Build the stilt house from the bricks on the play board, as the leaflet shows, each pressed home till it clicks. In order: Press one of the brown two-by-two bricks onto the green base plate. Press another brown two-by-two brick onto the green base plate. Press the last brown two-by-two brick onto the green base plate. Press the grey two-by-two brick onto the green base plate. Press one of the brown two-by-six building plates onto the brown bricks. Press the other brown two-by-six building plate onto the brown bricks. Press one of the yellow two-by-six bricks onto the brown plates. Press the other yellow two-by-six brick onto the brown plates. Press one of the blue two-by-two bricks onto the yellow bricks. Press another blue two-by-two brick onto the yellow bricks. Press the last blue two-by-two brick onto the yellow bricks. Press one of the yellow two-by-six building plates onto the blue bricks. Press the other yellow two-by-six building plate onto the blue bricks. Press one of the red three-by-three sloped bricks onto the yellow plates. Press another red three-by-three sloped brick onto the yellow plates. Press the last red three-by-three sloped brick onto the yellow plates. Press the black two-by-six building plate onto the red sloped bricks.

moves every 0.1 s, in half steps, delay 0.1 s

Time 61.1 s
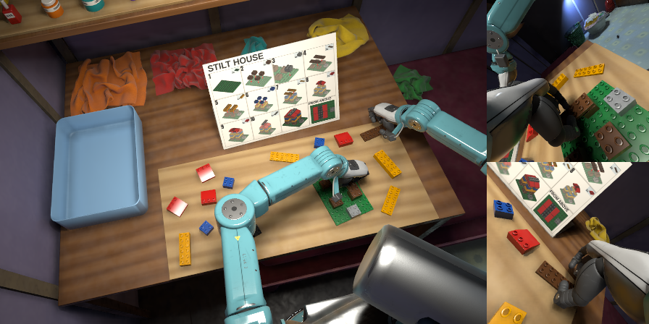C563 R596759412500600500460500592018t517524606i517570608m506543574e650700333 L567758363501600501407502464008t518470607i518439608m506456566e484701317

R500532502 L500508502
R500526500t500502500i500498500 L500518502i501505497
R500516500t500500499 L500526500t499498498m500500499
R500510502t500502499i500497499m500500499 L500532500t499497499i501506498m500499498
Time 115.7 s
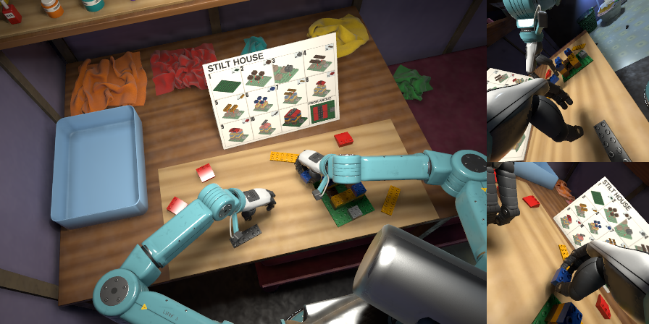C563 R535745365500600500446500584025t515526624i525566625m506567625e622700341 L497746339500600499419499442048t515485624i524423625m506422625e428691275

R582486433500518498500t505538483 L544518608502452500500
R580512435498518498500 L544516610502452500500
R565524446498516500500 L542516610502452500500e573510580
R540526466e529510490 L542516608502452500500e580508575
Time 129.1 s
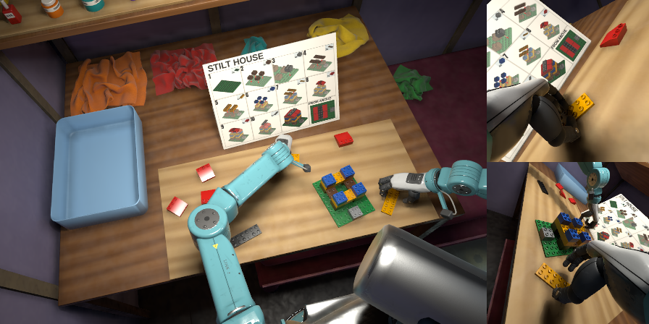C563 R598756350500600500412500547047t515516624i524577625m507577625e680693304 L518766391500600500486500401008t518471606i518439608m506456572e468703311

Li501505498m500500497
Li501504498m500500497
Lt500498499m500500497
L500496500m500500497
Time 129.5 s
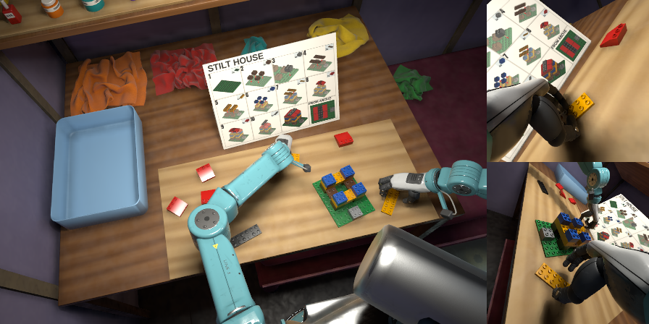C563 R598756350500600500412500547047t515516624i524577625m507577625e680693304 L518766391500600500486500401008t518470607i518438608m506456569e468703311

L500488500
L502480498500502500500
L510474493500506500500
L531460482500520500500e492474502
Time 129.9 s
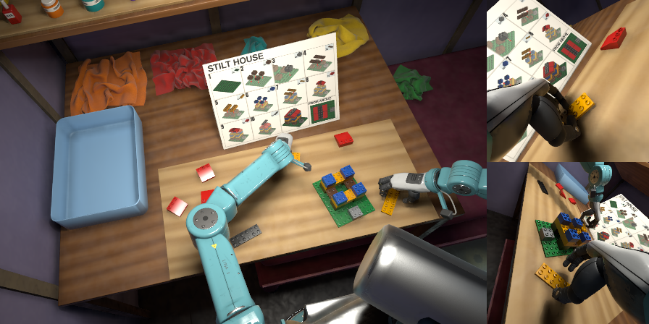C563 R598756350500600500412500547047t515516624i524577625m507577625e680693304 L519763390500600500485500401008t518470607i518438608m506456566e468702311

L554444469500534500500
L572432460500544500500
L583432453498550500500t500498498
L593444447498556500500t500497498i501505498
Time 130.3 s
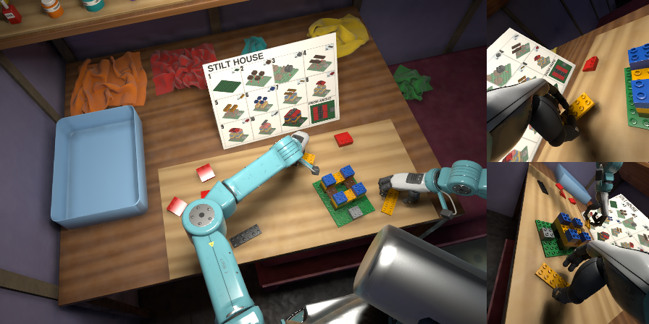C563 R598756350500600500412500547047t515516624i524577625m507577625e680693304 L531751383500600501460501409008t518470607i518438608m506456566e467696312

L599460442498562500500i501506498m500499498
L603476440500566498500i501505498
L605488442500564498500m500499498e549500515
L597498446500558500500t500496498i501506497m500500498e555504515
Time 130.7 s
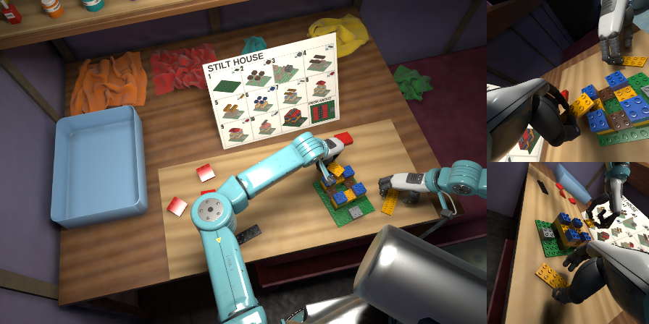C563 R598756350500600500412500547047t515516624i524577625m507577625e680693304 L552743371500600500423500436008t518470607i518438608m506455565e472693315

L581498453500550500500e553506513
L552504469498534498500t499498498i500504498
L525506485500518498500m500500502
L508508494500506500500
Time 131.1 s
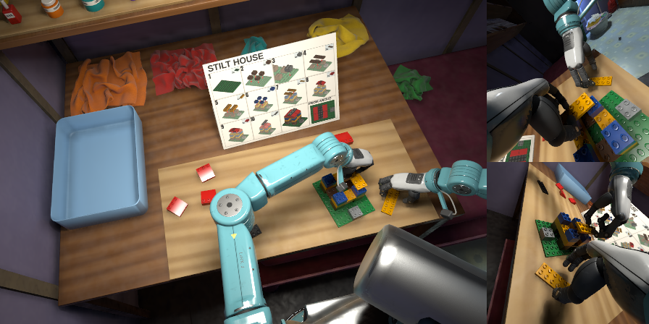C563 R598756350500600500412500547047t515516624i524577625m507577625e680693304 L567743363500600500407500463008t518470607i518438608m506455563e483695317

L502506498m500500503
L500506500
hold
hold
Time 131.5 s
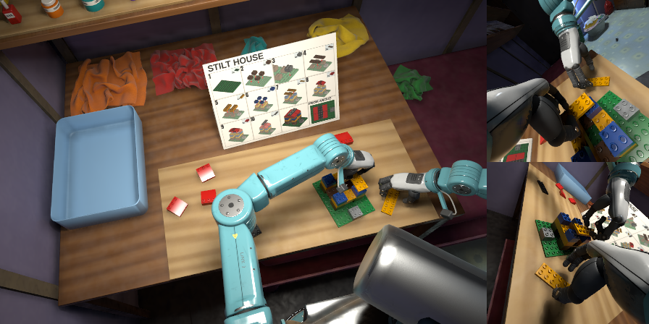C563 R598756350500600500412500547047t515516624i524577625m507577625e680693304 L567744362500600500407500464008t518470607i518438608m506455566e484696317

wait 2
Rt500499501i500502501
Rt500494501i498509502m499491497
Rt500484501i495518501m498474480
Rt500477499i494522499m499467460
Rt500478498i494519497m501478459
Ri495511497m501490472
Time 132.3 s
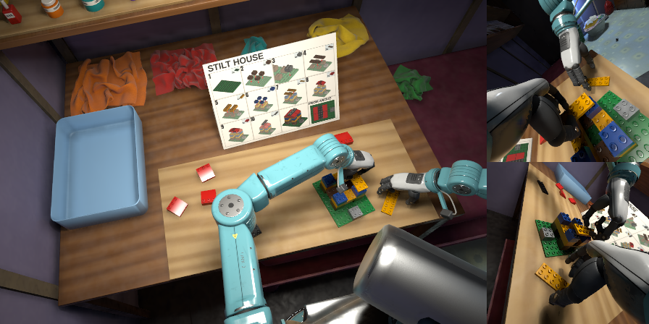C563 R598756350500600500412500547057t515502625i520595627m505553606e680693304 L567744362500600500407500464008t518470607i518438608m506455566e483696317

Rm501499487
Rm500499493
hold
R500502500t500509501i500495501 L500504500
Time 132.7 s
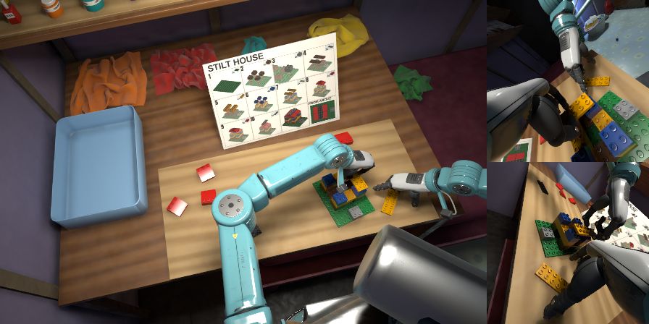C563 R598756350500600500412500547072t515488623i515605624m506544577e680693304 L567744362500600500407500464008t518470607i518438608m506455566e483696317

R500504502t500515501i500489501 L502512496500500498500
R500506502t500515499i500489501 L502514496
Rt500511494i500488496 L502510498
R500504500t500511488i500487488 L500506500
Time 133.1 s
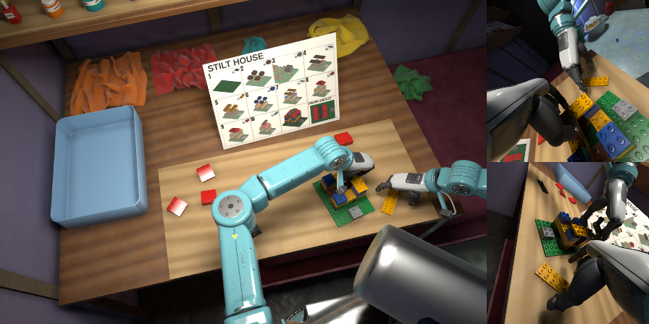C563 R598757350500600500412500547053t515501624i515595625m506544575e680693304 L568746362501600500407501464008t518470607i518438608m506455566e483697317

R498504502t501511484i501486483 L498504502
R498506502t501510487i501489486 L496502500
Rt501512492i501490493
R500506500t500510497i501490498 L500500496
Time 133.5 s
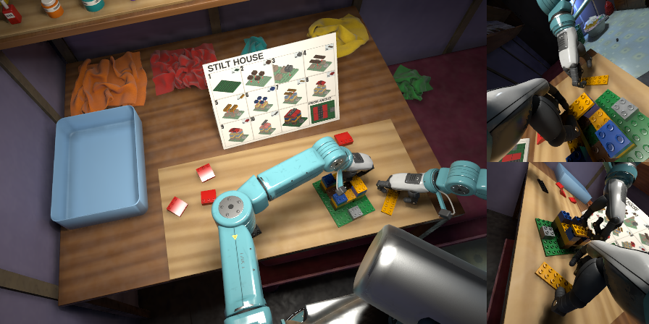C563 R598757351500600500412500547031t516515609i516578609m506544575e680694304 L567747362501600500407501464008t518470607i518438608m506455566e483697317

R500508502t500505499i501495500 L502500496t500499499
R500516502t500501500i501495500
R500528500500500498500 L500502502
R500532500t501500500i500497500 L500508502
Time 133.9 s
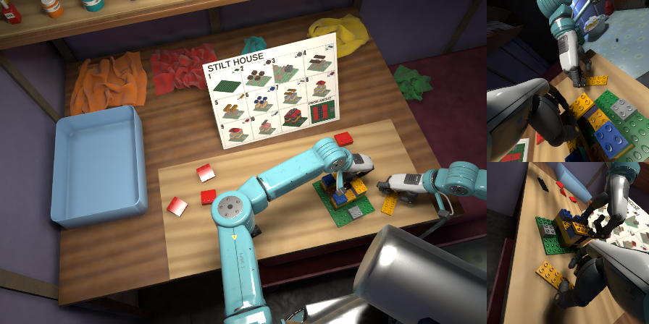C563 R598759351500600500412500547019t517523606i517570608m506544575e680694305 L568747361501600500407501464008t518470607i518438608m506455566e483697317

R500524500t501503500 L500518502
R500516500t501504500 L500526500i501505498
R500512502t499501500i500498500m500500499 L500532500500500500500t499497499i501505498m500500499
R500508504t500502499i501495499m500500497 L500536500t500496499m500500498
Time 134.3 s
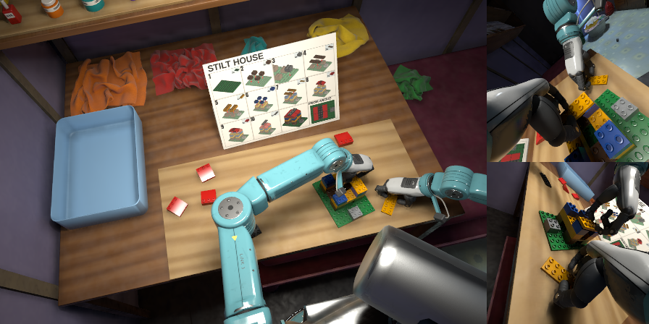C563 R598765350500600500412500547016t517525606i517567608m506543574e679696305 L568748362502600500407502464008t518470606i518438607m506455566e483698317

R500506502t500503500i501495500m501500500 L500534500i501506498
Rt501504500i501495500m500500501 L500536500t500495498i501507498m500500498
Rt500504501i500496501
Rt500501500i499500500 Lt500495499
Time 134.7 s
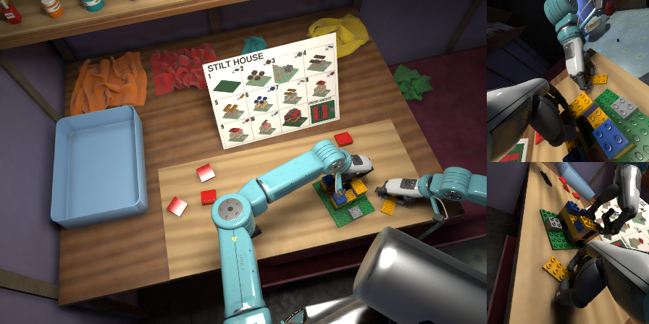C563 R598766350501600500412500547010t517528606i518563608m507543574e678697306 L568749362502600501407502464008t518470605i518438607m506455564e483699317

Rt500501499i500498499 Lm500500499
Rt500503498i501496498m500500497
R502502504t500505497i501494497
Rm500500497
Rt500505497i501493497m500500497
